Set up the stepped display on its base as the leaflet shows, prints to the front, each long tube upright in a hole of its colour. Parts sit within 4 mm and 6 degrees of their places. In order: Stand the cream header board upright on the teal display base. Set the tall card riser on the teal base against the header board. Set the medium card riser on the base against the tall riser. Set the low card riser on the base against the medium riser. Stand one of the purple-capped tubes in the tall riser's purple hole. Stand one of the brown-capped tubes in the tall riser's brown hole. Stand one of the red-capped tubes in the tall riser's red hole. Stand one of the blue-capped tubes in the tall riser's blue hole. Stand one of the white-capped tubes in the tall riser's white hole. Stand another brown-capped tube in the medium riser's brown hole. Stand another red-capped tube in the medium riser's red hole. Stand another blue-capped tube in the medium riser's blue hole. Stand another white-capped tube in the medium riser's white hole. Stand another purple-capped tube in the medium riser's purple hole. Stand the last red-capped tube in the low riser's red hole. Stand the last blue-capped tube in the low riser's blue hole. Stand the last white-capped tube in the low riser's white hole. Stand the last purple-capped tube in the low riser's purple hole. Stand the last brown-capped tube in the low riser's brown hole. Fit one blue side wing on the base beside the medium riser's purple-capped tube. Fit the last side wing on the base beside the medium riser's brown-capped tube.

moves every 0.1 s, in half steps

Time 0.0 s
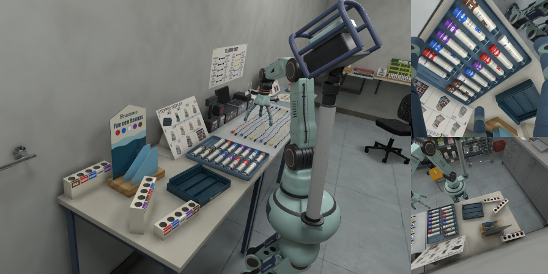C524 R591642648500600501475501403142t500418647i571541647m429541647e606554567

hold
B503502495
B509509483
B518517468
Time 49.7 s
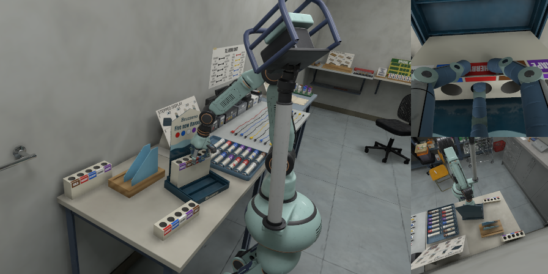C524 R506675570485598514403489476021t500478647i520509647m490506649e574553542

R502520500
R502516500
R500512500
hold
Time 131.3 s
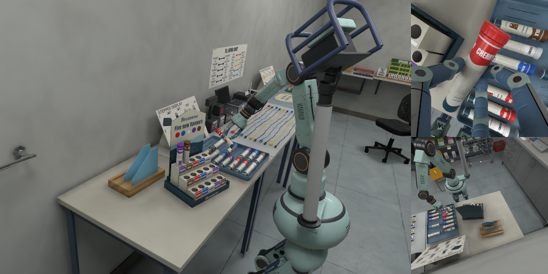C524 R545662621445583491551542575018t500470648i508507648m493507648e609556566

R473458417511446529500
R464464419514452534500
R457472424517460539500
R447478428520468544500
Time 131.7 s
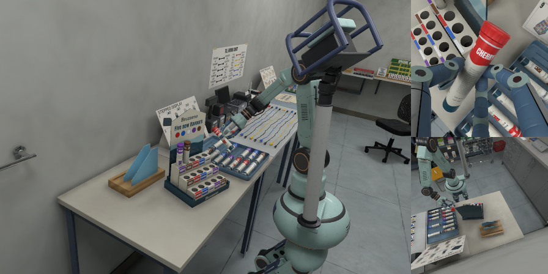C524 R537654603432570478511539591018t500470648i508507648m493507648e612554559

R440484434520476546500
R430490440521484548500
R427496445522492553500
R425504453520500554500
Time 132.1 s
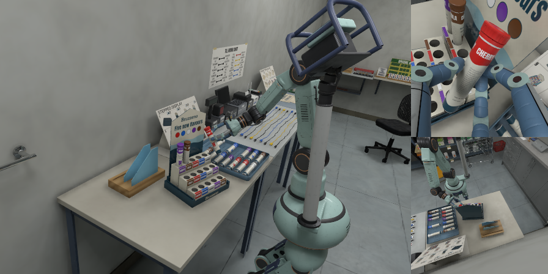C524 R523652589414546478488523596018t500470648i508507648m493507648e608554560

R422508457517504556500
R424510463518504554500
R432508467517504549500
R452506476512504536500
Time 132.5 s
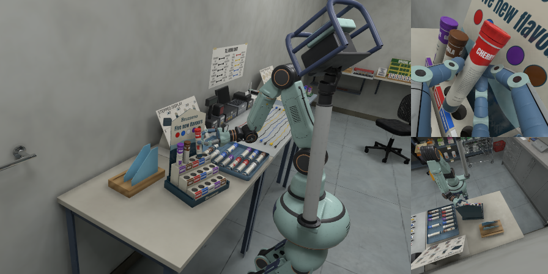C524 R507652580402512484485505599018t500470648i508507648m493507648e591564569

R473504485507504522500
R487502493
R494500499
hold
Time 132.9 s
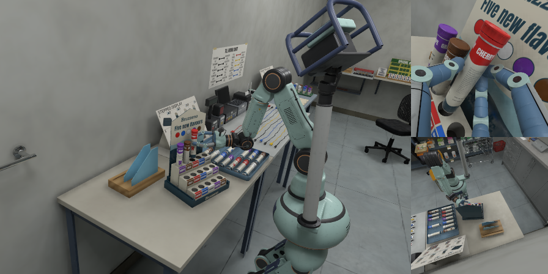C524 R503653578401503486486501599018t500470648i508507648m493507648e585568571

R500500500500500502500
hold
hold
R500502500
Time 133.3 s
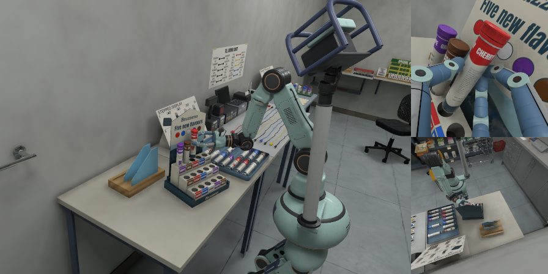C524 R503653578401502486486501599018t500470648i508507648m493507648e585568571

R500508498
R501514496500500502500
R501520496
R500528498
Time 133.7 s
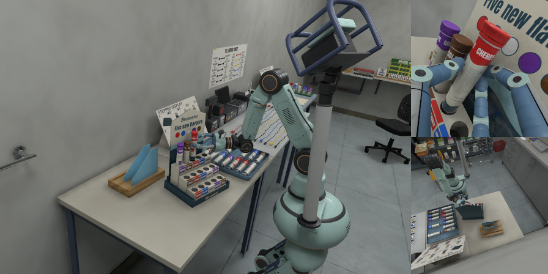C524 R503656577401502486486501599018t500470648i508507648m493507648e582571573

R500532500
R500534502
R500532502
R500522502
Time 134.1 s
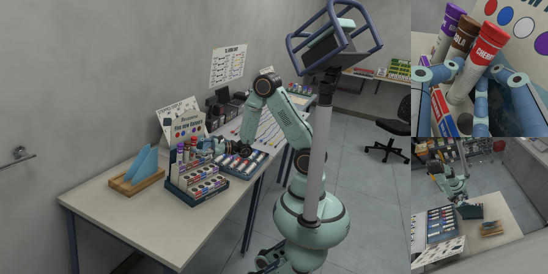C524 R503663577401501486486501599018t500470648i508507648m493507648e577576577

R500514500
hold
R500502500
hold
hold
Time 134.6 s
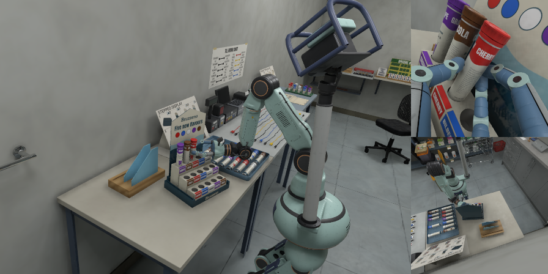C524 R503665577401501486486501599018t500470648i508507648m493507648e575578578

Rt500491500i499495498m500495498
Rt500484499i498492496m499492496
Rt500485498i497490495m498491496
Rt500485497i497493495m498492496
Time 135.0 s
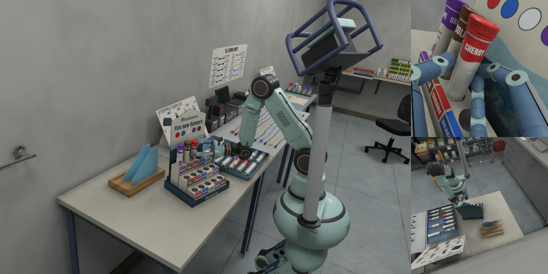C524 R503665578401501486486501599024t500455646i507499644m492500645e575578578

Rt500496500i499501500m499497499
Rt500504501i500505502m501503502
Rt500508502i501506503m505507503
Rm509510502
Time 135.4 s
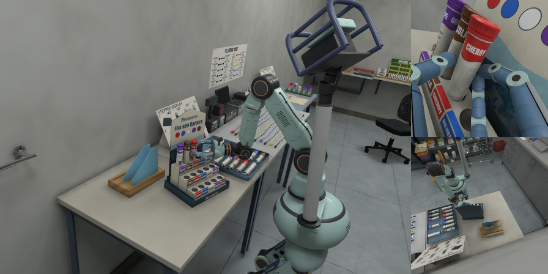C524 R503665577401501486486501599023t500457647i507503646m493504647e575578578

Rt500503501m509510501
Rt500502500m501502500
Rt500502499m498496499
Rm496493499
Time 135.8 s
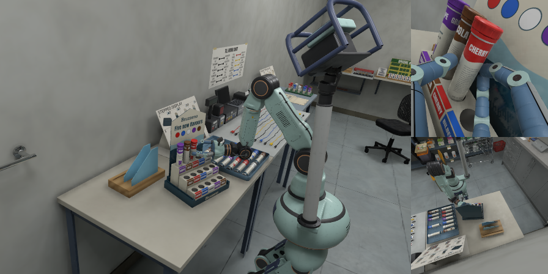C524 R503665577401501486486501599023t500460647i508504647m495507648e575578578

hold
R505498505m499498499
R516496512498500500500
R537492515497500497500
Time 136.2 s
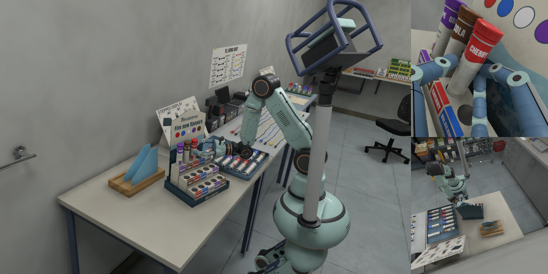C524 R505664579401502486486502599022t500460647i508504647m493504647e576578578

R557488520494500492500i499500500
R564490534482502479500
R561494547472504464500
R556498557468506455500
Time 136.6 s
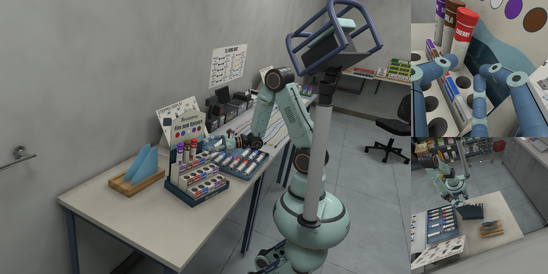C524 R519663588403519487490519598022t500460647i507504647m492504647e590569579

R555500561465506450500
R553500562463506448500
R548502559467506451500
R545502560468508453500
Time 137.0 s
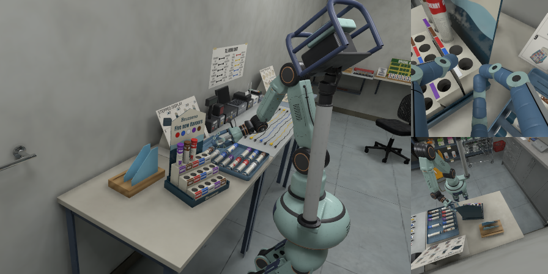C524 R530664601415550482507544589022t500460647i507504647m492504647e603560572

R543504560470510456500
R545508562470514456500
R544512566470520456500
R543516570471526456500
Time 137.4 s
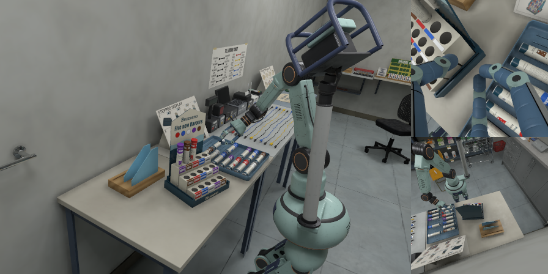C524 R541667616433571478535556575022t500460647i507504647m492504647e606559574

R542522572473534459500
R538526571478540462500
R536530572482546465500
R534534572488550466500
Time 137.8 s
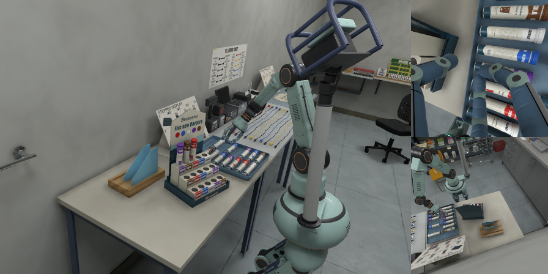C524 R550673633449584485570552549022t500460647i507504647m492504647e605563580

R534538574490556467500
R532540573491558467500
R529542575493558468500
R529540575495558468500
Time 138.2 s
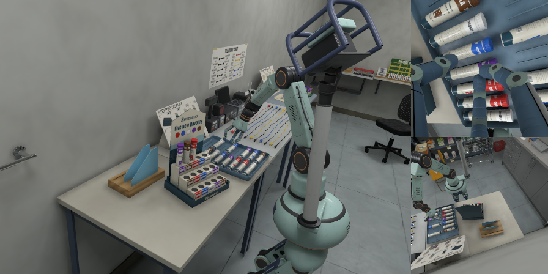C524 R557682650467594498594533511022t500460647i507504647m492504647e603567587

R528538573495556468500
R528540573493556470500
R528540571493554470500
R526536564494550472500
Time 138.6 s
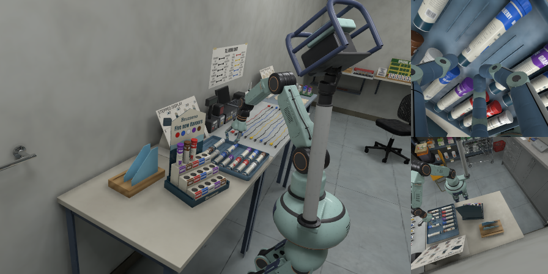C524 R564690666489599502595511470022t500460647i507504647m492504647e598577597

R522532555496544474500
R513524538498530481500
R506516520498518489500
R502508507
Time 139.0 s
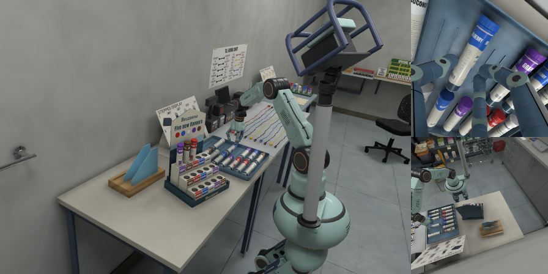C524 R567694674501600501587500451022t500460647i507504647m492504647e595586605

R500502502500502498500
hold
hold
hold
hold
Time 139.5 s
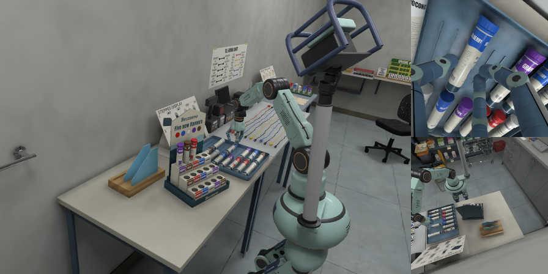C524 R567694674501600502587500450022t500460647i507504647m492504647e595586605

R500506498
R500514498
R500524500
R502532500
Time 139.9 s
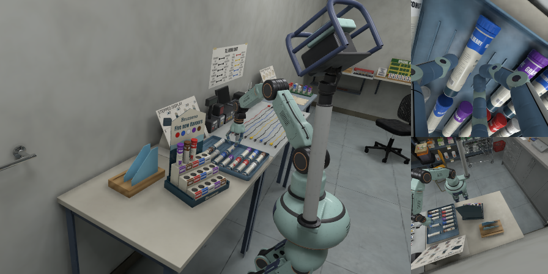C524 R567698674501600501587500450022t500460647i507504647m492504647e595587606

R500536500
R500534502
R498526501
R498514501
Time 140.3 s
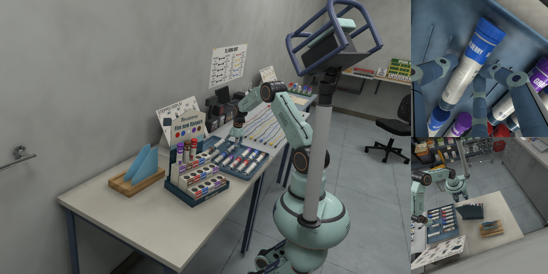C524 R567704674501600501587499450022t500460647i507504647m492504647e594591608

R498506501
hold
hold
Rt500511500
Rt500516500
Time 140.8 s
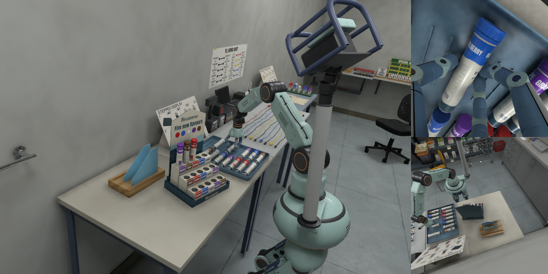C524 R567705674501600502587500450021t500462647i507504647m492505647e593592608

Rt500516500
Rt500516499m501498499
Rt500519497i500495499m502494499
Rt500522494i500491498m504491498
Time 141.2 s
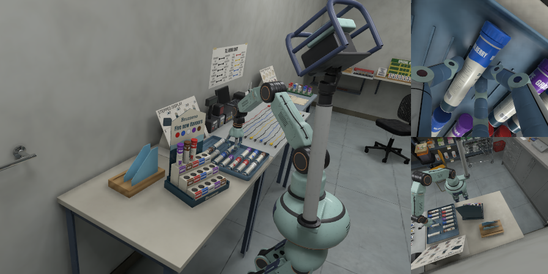C524 R567705674501600502587500450019t500469650i507508647m492508648e593591608

Rt500526490i500487497m505487496
Rt500528488i500484495m505484494
Ri498484494m506482492
hold
hold
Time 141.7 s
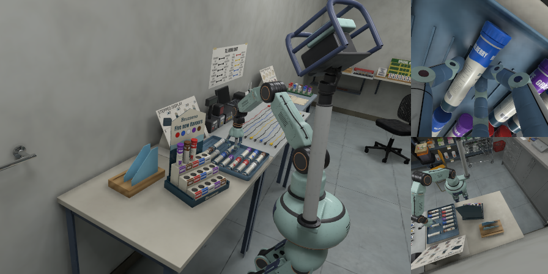C524 R567705674501600502587500450018t500470650i507507647m493507648e593591608

R502490499
R500472498500498500500t500513494i500494499m501495498
R498448491503494503500t500517492i499491499m501492497
R493432478506486508500t500520491i499488498m501489495
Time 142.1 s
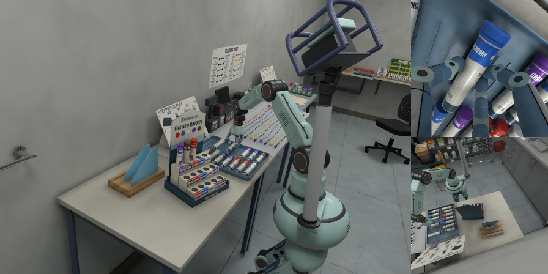C524 R567699674500600503588501452019t500470649i508508648m493508648e594587606

R487432452511470515500t500526488i497484496m501485494
R480438427515454522500t500527487i496482494m502484493
R479444417516448527500t500528487i494482493m504483493
R478450419516448527500
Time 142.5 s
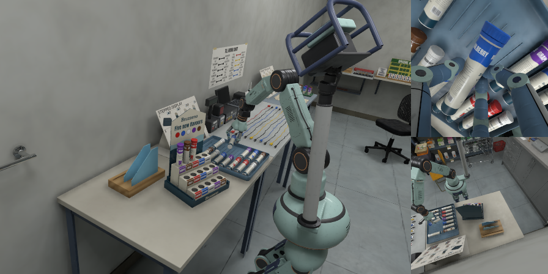C524 R563685660483598511596519481018t500470648i507508648m492508646e600570590

R479454425517450525500
R482458430515454524500
R482458430513454524500
R480456427514452526500
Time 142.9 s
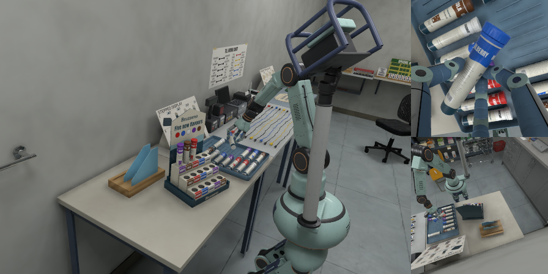C524 R558675643462591512591536520018t500471648i507508648m492508646e607560576

R477454425516450527500
R476452420518446529500
R473450415517444531500
R471448415519442531500
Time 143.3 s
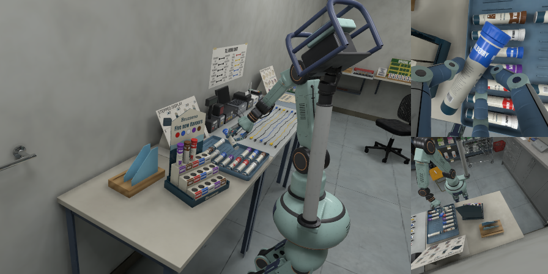C524 R553664625440580505567547558018t500471648i507508648m492508647e612555564

R464454419521446534500
R457460424524452537500
R449468428528458540500
R441474430529462542500
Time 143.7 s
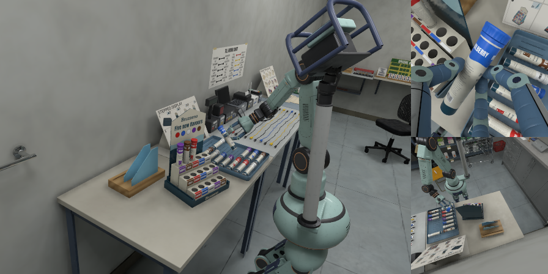C524 R544655608422562493529545584018t500471648i507508648m492508647e615553557

R431482436532468547500
R423490442533474549500
R419498452535482552500
R412502454534486554500
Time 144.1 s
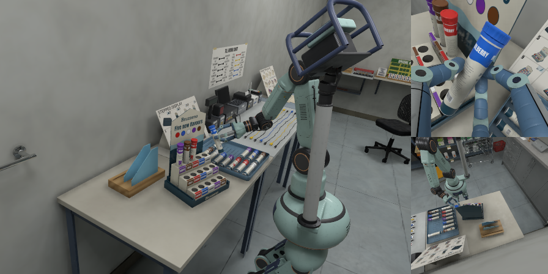C524 R528652594407534488498526596018t500471648i507508648m492508647e608556564

R419506462531490551500
R429506469529492544500
R450504478521494532500
R470502487511496521500
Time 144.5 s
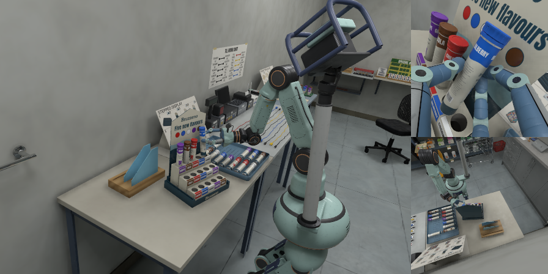C524 R512652586401507486487504599018t500470648i506508648m492508647e592566574

R485502492
R494502499501500504500
hold
hold
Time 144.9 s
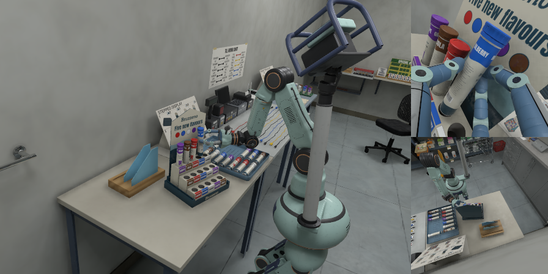C524 R511653585401502486486501599018t500470648i506508648m492508647e588568576

R500500500500500502500
R500502500501500504500
R499506498502500507500
R499512498502500507500
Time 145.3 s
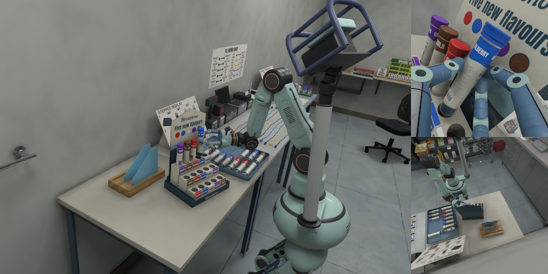C524 R511653585401499486486500599018t500470648i506508648m492508647e587570578

R499514498502500507500
R500518498502500507500
R500524500501500504500
R500530500
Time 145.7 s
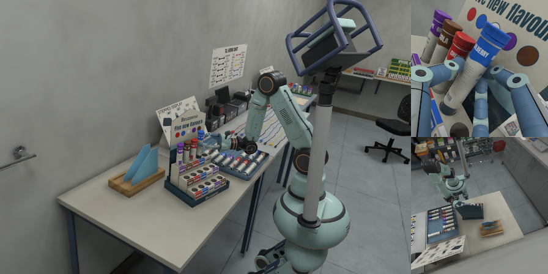C524 R510657585401495486486498599018t500470648i506508648m492508647e582575581

R500532500
R500530502
R500522502
R500514502
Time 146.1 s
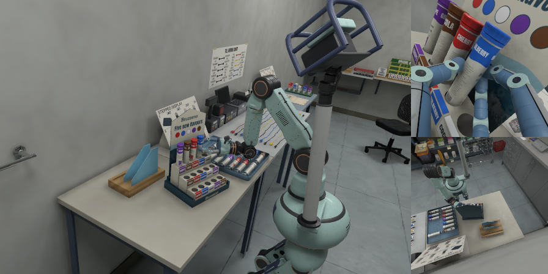C524 R510663585401495486486498599018t500470648i506508648m492508647e578581585

R500506500
hold
hold
Rt500484499i501493497m502493500
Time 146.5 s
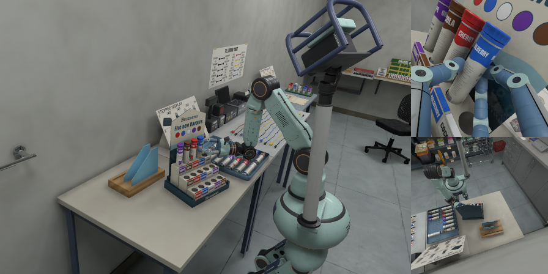C524 R510664585401495486486498599018t500470648i506508648m492508647e578581586

Rt500485498i502490496m503490499
Rt500486498i503488496m503488499
Rt500484497i501495498m504491499
Rt500496500i499502501m503497499
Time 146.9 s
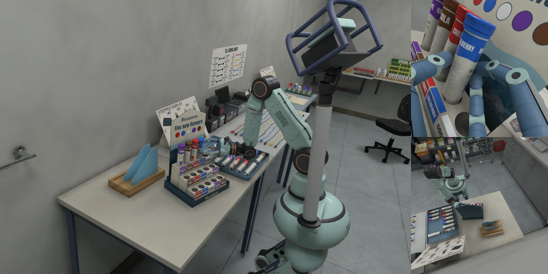C524 R510664585401495486486498599028t500450645i509497644m494496647e578581586

R500502500t500503501i497507502m502505499
Rt500508502i498507502m499513500
Rt500507501m498510500
Rt500505501m499503500
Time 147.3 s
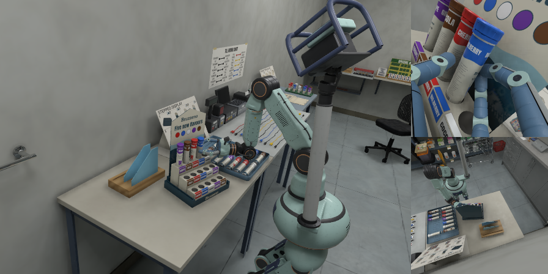C524 R510664585401495486486498599025t500457647i508504647m493507647e578581586

Rt500504500i499500500m499498500
Rm500497500
hold
hold
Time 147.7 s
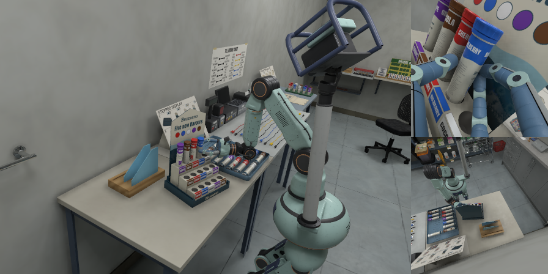C524 R510664585401495486486498599022t500460647i508504647m492505647e578581586

R507498506
R518498512
R537496515497500497500
R556494522492500490500
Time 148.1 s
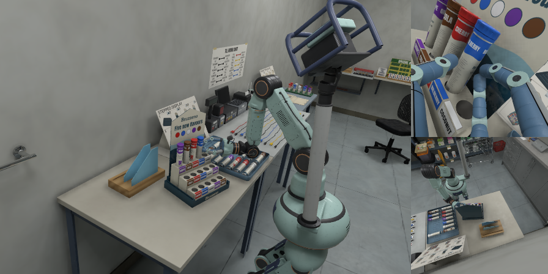C524 R516664588401497486486500599022t500460647i507504647m492504647e581580588

R559496539481500475500
R549500555471500460500
R540506565465500450500
R538508571462502446500
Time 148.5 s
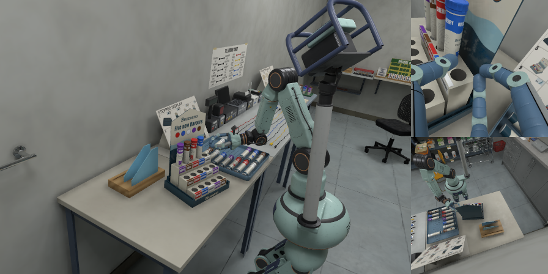C524 R527665601404524484490525596022t500460647i507504647m492504647e595570585

R537508571462502446500
R533508568465502448500
R531508567465504450500
R531508567467506451500
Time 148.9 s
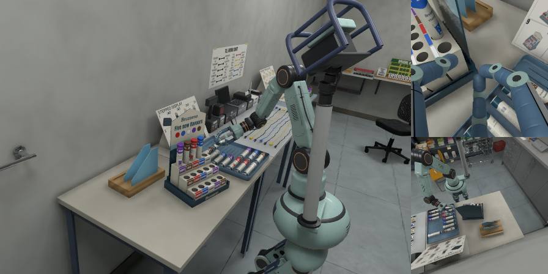C524 R534668616419553475507551586022t500460647i507504647m492504647e603565583

R530512571467510449500
R528516573469516451500
R526520572470524454500
R522522573473532457500
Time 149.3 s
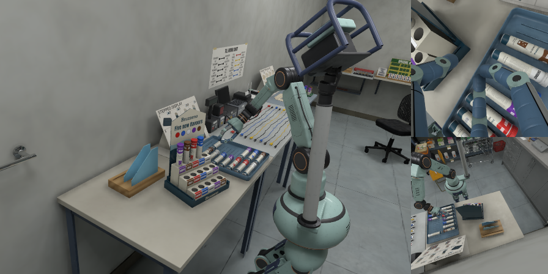C524 R541672632438573471538561570022t500460647i507504647m492504647e602568588

R517524574479540460500
R515526574483546461500
R511528573488550464500
R507532574492556465500
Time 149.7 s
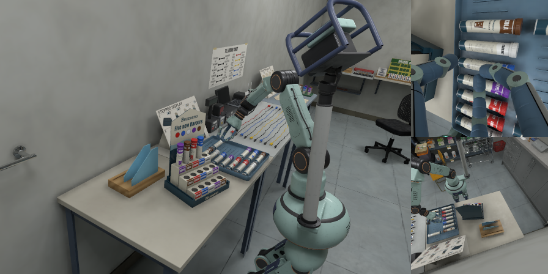C524 R544678649452586481575551542022t500460647i507504647m492504647e600574595

R504532571496560466500
R504532571498560467500
R504532571498558467500
R504532571498558467500
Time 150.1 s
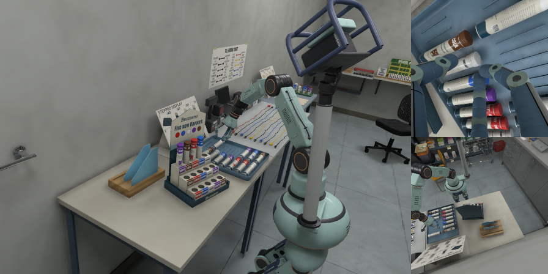C524 R545685666470595496595530502022t500460647i507504647m492504647e595580600

R502532570498558467500
R501534572498558467500
R503532564497552470500
R503528556498546473500
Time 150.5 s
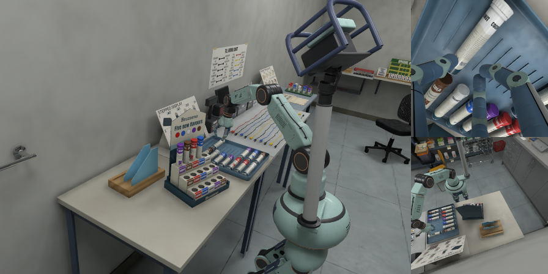C524 R546692681493600501592507462022t500460647i507504647m492504647e589595608

R499518537500532482500
R499512522501520488500
R500506510
hold
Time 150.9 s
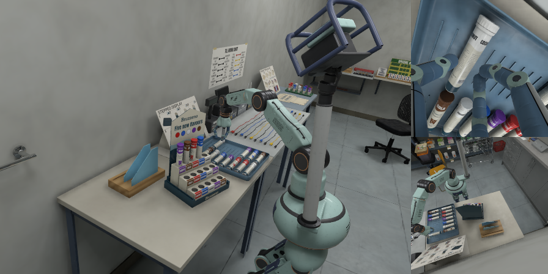C524 R546694686501600502587500451022t500460647i507504647m492504647e586605612

R500500500500500500500
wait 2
R500506500
R500514500
R500524500
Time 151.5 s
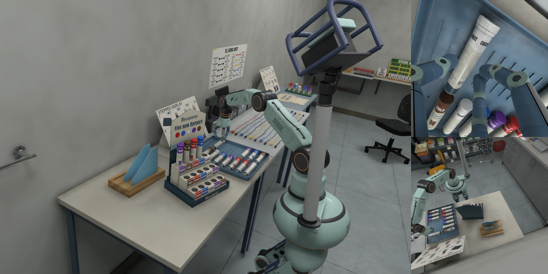C524 R546696686501600502587500451022t500460647i507504647m492504647e586606613

R500532500
R500534500
R500534502
R498526501
